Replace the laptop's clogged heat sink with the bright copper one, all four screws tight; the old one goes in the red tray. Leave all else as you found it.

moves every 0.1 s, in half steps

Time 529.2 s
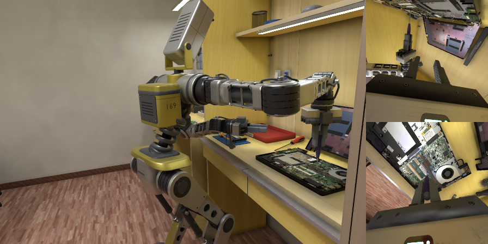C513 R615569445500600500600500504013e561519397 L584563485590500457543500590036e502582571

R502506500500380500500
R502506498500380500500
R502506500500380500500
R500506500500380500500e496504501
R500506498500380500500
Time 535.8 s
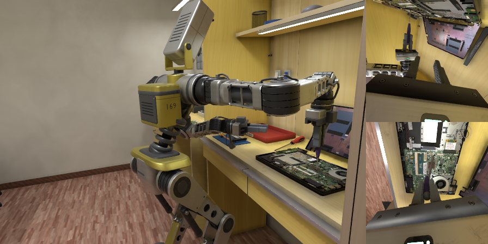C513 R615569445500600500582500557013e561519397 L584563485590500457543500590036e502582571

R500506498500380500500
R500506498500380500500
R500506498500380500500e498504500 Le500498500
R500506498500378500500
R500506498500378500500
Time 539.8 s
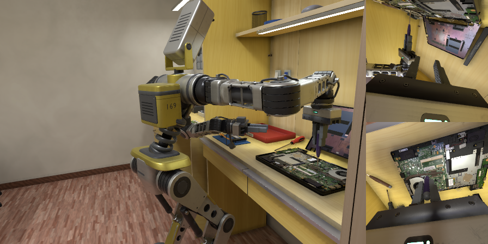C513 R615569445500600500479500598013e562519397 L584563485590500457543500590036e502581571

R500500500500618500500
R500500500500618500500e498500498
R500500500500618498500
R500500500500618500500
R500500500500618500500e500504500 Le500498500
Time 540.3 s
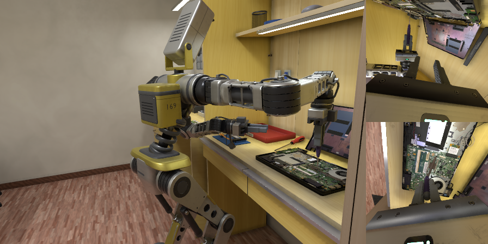C513 R615569445500600500579500561013e562519397 L585563485590500457543500590036e503582571

R502500500500618500500
R500500500500618500500
R500500500500618500500
R500500500500610498500e500502498
R500506500500568498500 Le495502497
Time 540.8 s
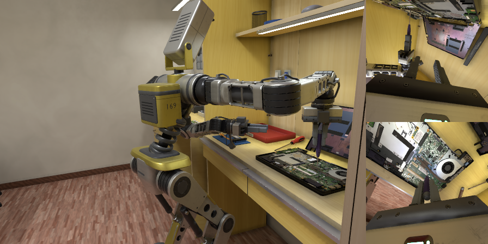C513 R615569445500600500591500458013e562519397 L585563485590500457543500590036e503581571

R500510500500524500500
R500508500
hold
hold
R500506500500450500500e500504498
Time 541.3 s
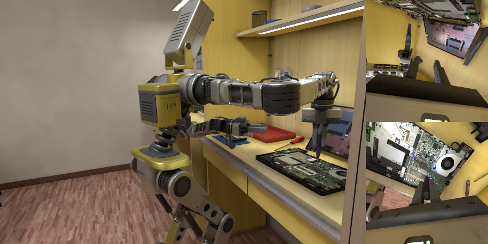C513 R615569445500600500585500448013e562519397 L584563485590500457543500590036e502582570

R500506500500400500500
R498506500500382500500
R498506500500380500500e500502498
R500506500500378502500
R500506500500378502500
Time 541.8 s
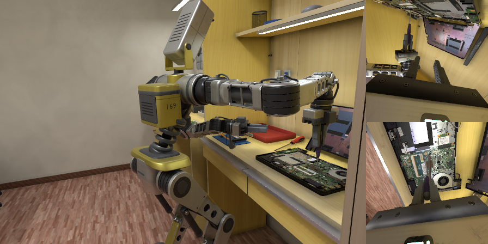C513 R615569445500600500588500547013e562519397 L584563485590500457543500590036e502582570

R498506500500380500500e500502498
R498506500500380500500
R498506500500380502500
R498506500500380502500e500502500 Le500498500
R498506500500378500500
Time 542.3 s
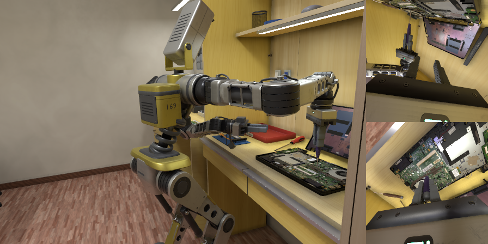C513 R615569445500600500497500600013e561519396 L584563485590500457543500590036e502582570

R498506500500378500500
R500506500500380502500e500502500 Le500498500
R500506500500380502500
R500506498500378502500
R500506498500378500500e498500498
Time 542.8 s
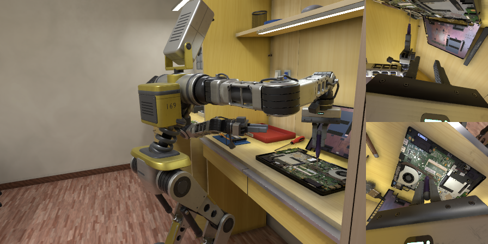C513 R615569445500600500408500540013e561519396 L584563485590500457543500590036e502581571

R500506498500380500500
R500506500500380500500
R500506500500380500500e500504500 Le500498500
R500506500500380500500
R500506500500378500500
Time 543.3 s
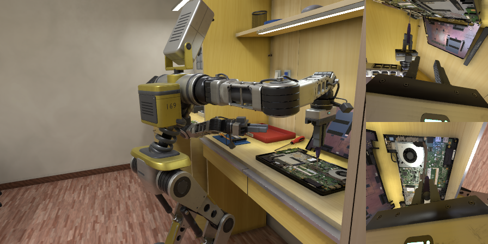C513 R615569445500600500424500435013e561519396 L584563485590500457543500590036e502581571

R500506500500378500500
R500506500500380502500e502504500
R500506500500380502500 Le496500499
R500506500500380500500e502502500
R500506500500388500500
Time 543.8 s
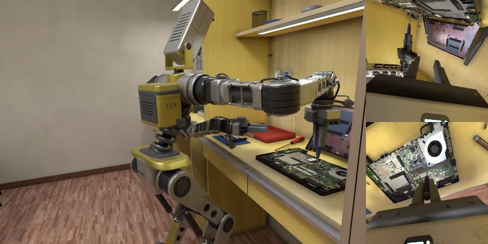C513 R615569445500600500526500403013e561519397 L584563485590500457543500590036e502582570

R500506500500428500500
hold
R500500500
R500496500500506502500
R500494500500548500500
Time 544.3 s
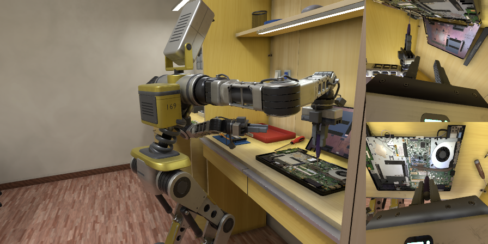C513 R615569445500600500554500416013e562519397 L585563485590500457543500590036e502582571

R500496500500592500500e500504500 Le500498500
R500500500500612500500
R500500500500618500500
R498500500500618500500
R500500500500618500500e500504500 Le500498500
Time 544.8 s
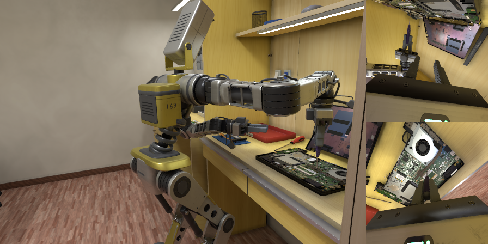C513 R615568445500600500456500410013e561519396 L585563485590500457543500590036e502582571

R500500500500618500500
R500500500500618500500
R500500500500618500500
R500500500500618500500e502504500 Le500498500
R500500502500618500500
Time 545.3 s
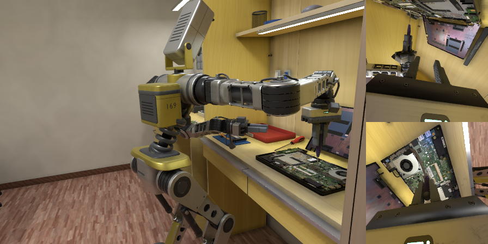C513 R615568445500600500400500501013e561519397 L585563485590500457543500590036e502581571

R500500502500618500500
R500500500500618500500
R500500500500618500500e500502498
R500500500502618500500
R500500500502618500500
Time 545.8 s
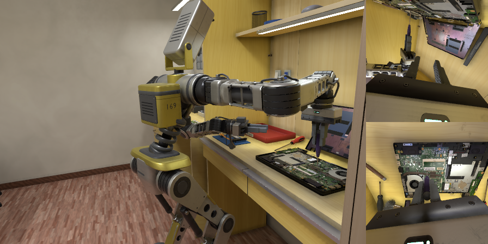C513 R615569445500600500458500591013e561519397 L585563485590500457543500590036e503582571

R500500500500618500500e500502500 Le500498500
R500500500500618500500
R500500500500618500500
R500500500500618500500e500500498
R500500500500618500500 Le495502497
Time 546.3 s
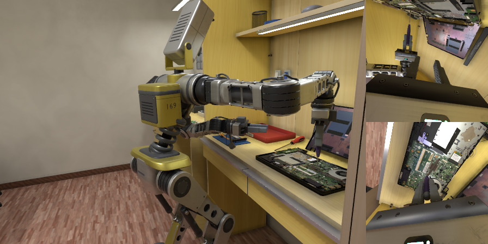C513 R615568445500600500563500577013e561519397 L584563485590500457543500590036e503581571

R500500500500618500500e502502498
R500500500500618500500
R500500500500618500500
R500500500500618500500e502500498
R500500500500610500500
